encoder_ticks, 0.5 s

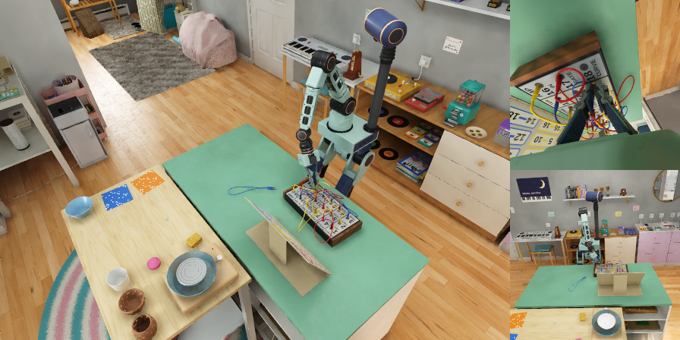R joints -1 26 8 135 68 24 45, 387 177 80, 8 45 -89, -98 19 0, 8. Torso joints 345. Base. Camera 1296 1012 1342, -40 -61 -68, -81 59 -6
2034,2349,2139,3580,2819,2324,2562,8,345,0,0,2048

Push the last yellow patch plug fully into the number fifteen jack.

2025,2324,2127,3581,2790,2343,2598,0,346,0,0,2048
